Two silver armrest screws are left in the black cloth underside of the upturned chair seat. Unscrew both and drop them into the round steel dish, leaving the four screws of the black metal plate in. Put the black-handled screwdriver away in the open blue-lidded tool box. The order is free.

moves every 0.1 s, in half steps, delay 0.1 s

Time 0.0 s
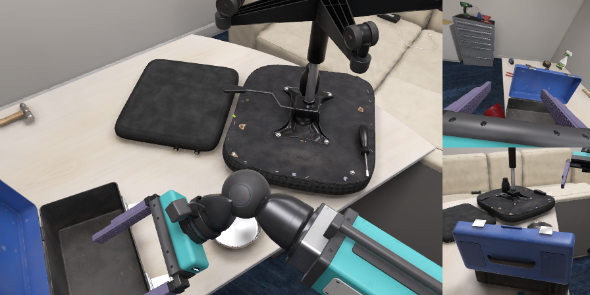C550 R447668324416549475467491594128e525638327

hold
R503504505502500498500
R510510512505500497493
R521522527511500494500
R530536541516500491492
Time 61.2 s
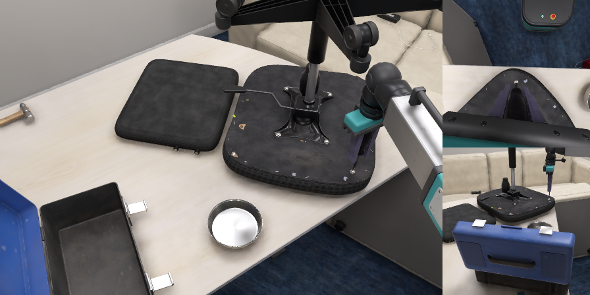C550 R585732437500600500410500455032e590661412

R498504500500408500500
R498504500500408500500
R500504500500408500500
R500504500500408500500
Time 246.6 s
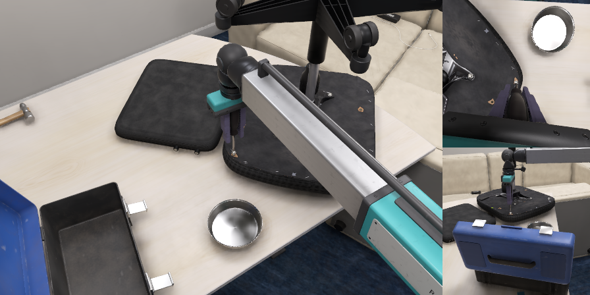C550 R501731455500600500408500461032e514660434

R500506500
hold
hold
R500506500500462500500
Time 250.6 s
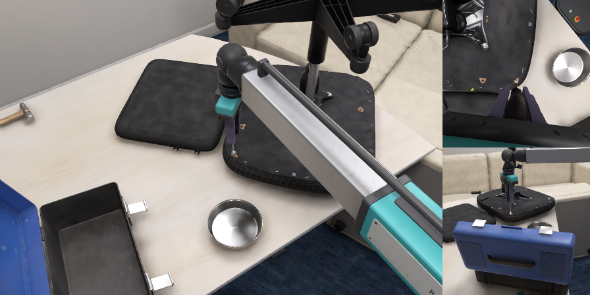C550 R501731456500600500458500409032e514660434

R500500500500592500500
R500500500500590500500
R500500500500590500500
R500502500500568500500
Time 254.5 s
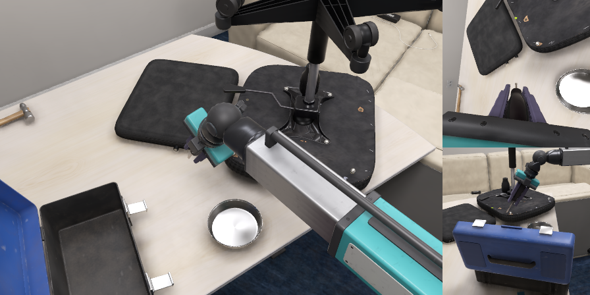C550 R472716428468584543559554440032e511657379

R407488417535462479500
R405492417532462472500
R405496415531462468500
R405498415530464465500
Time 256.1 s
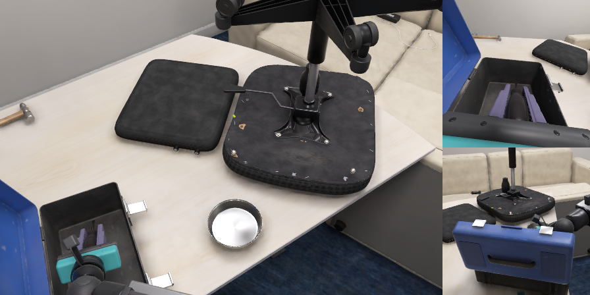C550 R411742387474552582595500530032e451699322

R494566521509500504500
R497548514505500503500
R498534508
R500520502
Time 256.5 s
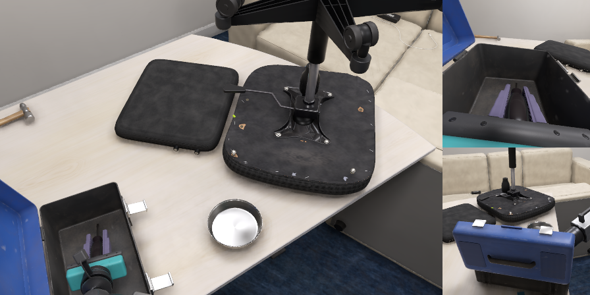C550 R409755392473545585596500530032e450716324

R500512500500500498510
R500504500500500498506
hold
hold
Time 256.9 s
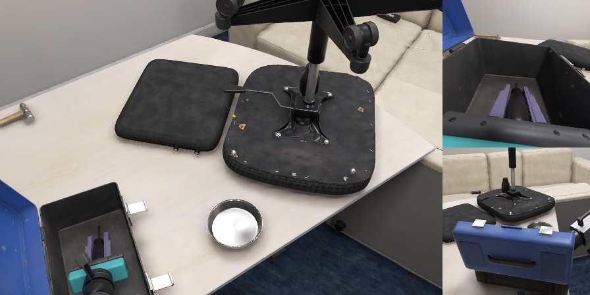C550 R409759392473544586595500530032e450719324

hold
hold
hold
hold
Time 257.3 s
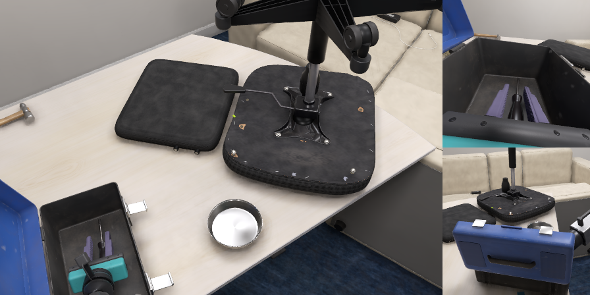C550 R409759392473544586596500530038e450719324

hold
hold
R500492500
R500480500
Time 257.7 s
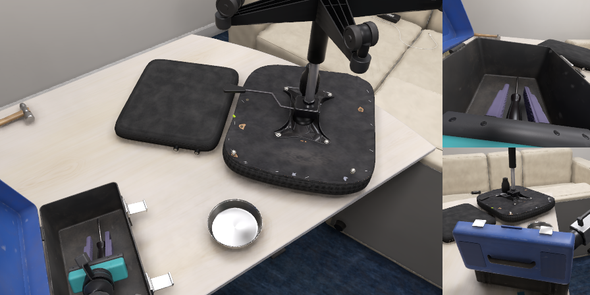C550 R409759392473544586596500530038e450719324

R500462498496500499500
R502446498492500498500
R504424501486500497500
R507410504482502500500
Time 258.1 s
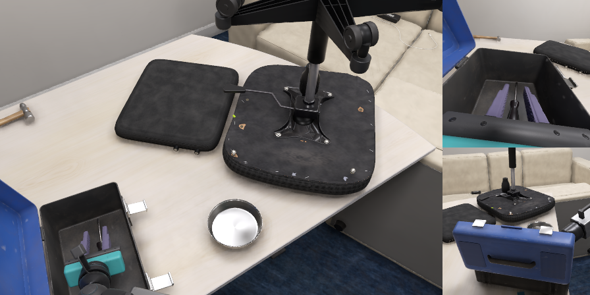C550 R409750392474548584595500530038e450711325

R516408510474508507500
R527416518470514514497
R539434529468520524500
R551456539466528534500
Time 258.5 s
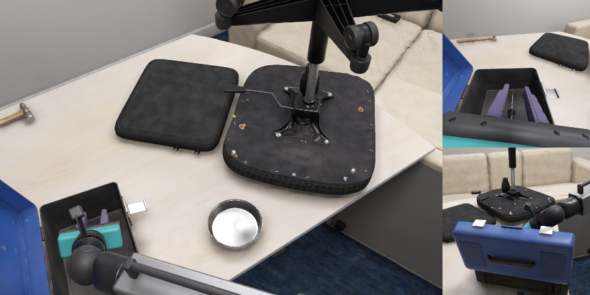C550 R413731395475561575597512522038e452687331

R561478550467534542500
R568492555469540549500
R574506558471544551500
R574510558469546551497
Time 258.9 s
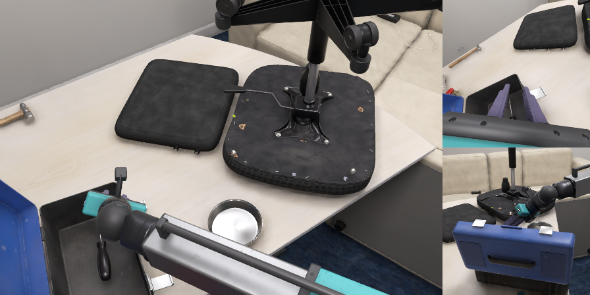C550 R427727405472570566589544490035e465676345

R576512559469548549500
R576512559470548547500
R574512558468548546500
R576512559468548546500
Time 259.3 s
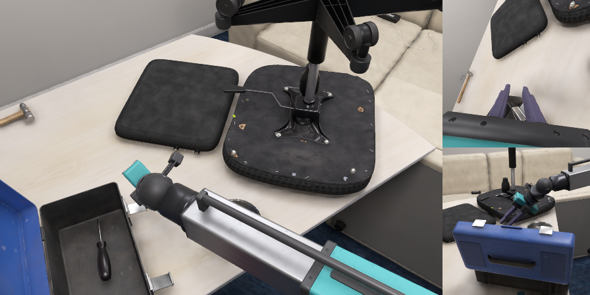C550 R442730417469573560558565451032e482675359

R576512559468550544500
R578512557467552542497
R578512555467552540500
R581512554469554541500
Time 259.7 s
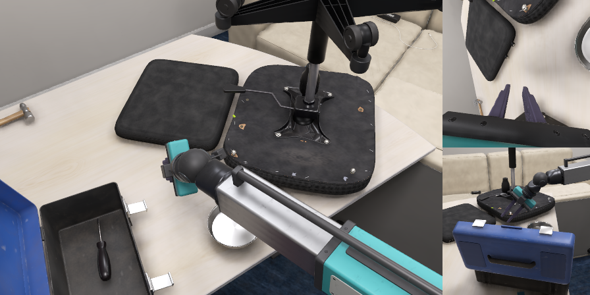C550 R458732430465576554513561422032e499675373

R581512554469554539500
R583512552470556537500
R585514551472558537500
R586514549474558535500
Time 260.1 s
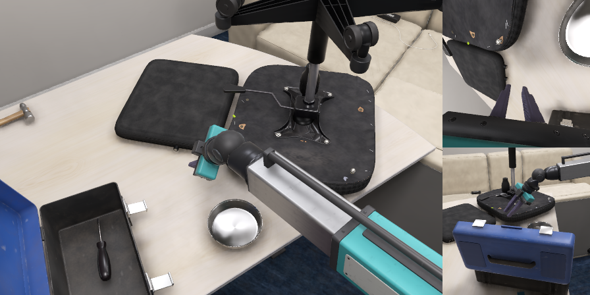C550 R476735441465578551464539415029e514676384

R586512547475558534500
R583510544477556532500
R572510537482548527500
R559510529485540521500
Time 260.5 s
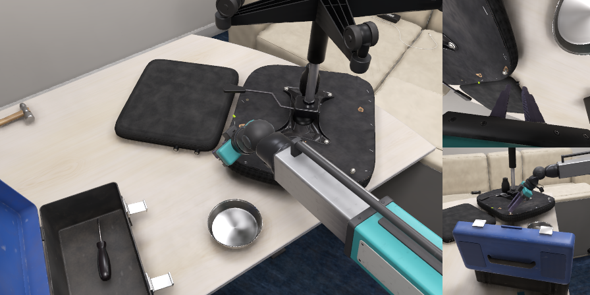C550 R494737450466579552426512434029e529678393

R541506519491528514500
R528504512494518507500
R513502507497508504500
hold
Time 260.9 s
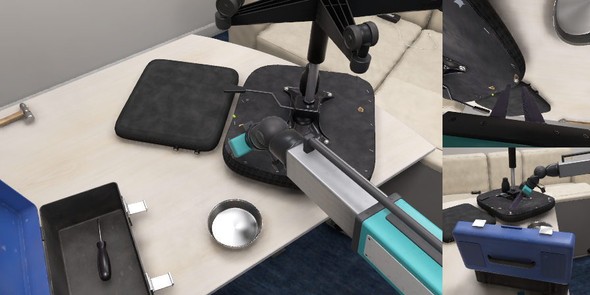C550 R502739454468579553414500448029e536679396

R500500500
hold
hold
R498506502
R497514504500500500497
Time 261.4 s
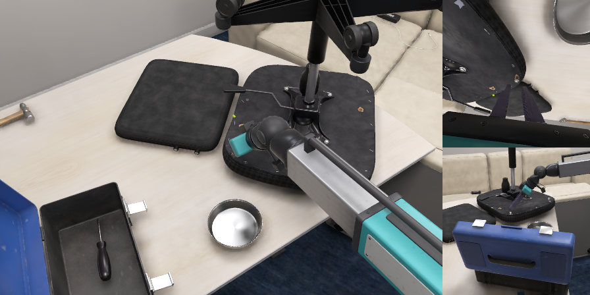C550 R502739454468579553414500449029e536680396

R496524507500500500497
R496528509
R494530511
R494528509
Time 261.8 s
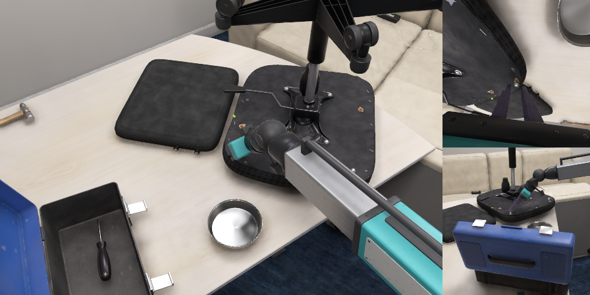C550 R501744456468579553414500449026e536683397

R497520505
R498510502
R500504502
hold
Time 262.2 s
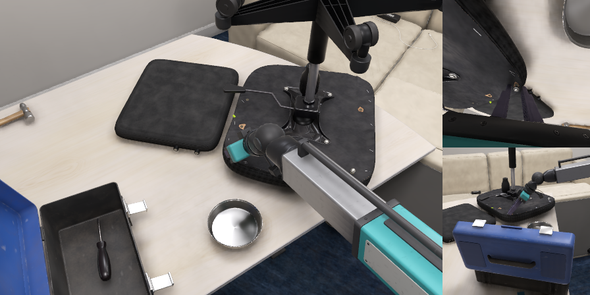C550 R500748457468579553414500449026e535687399

R500500500500500500495
hold
hold
R500500500500500500495
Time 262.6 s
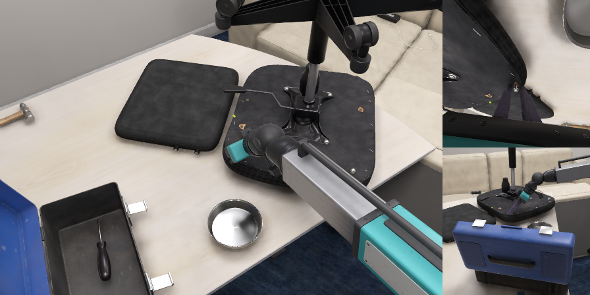C550 R500748457468579553414500449021e535687399

hold
R500500500500500500495
hold
R500498500500500500496
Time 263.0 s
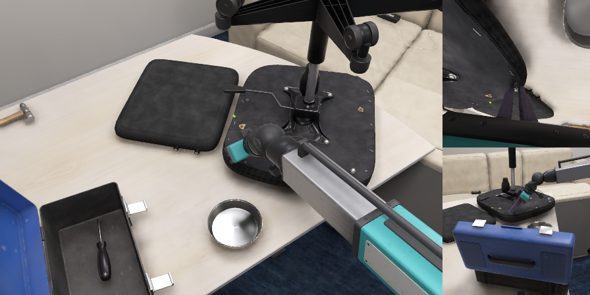C550 R500748457468579553414500449013e535688399

hold
R500500500500500500496
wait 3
R500496500
R500490500
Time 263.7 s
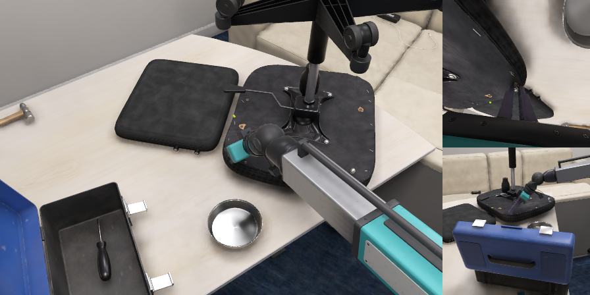C550 R500748457468579553414500449012e535687399

R501484496
R500478488
R498474471498498498500
R496472450498496498500
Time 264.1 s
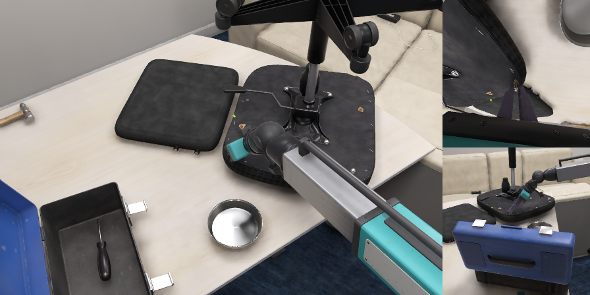C550 R500745456468579553414500449012e535685398

R495476427498492498500
R494482409496492497500
R493494394495490497500
R492504384495488497500
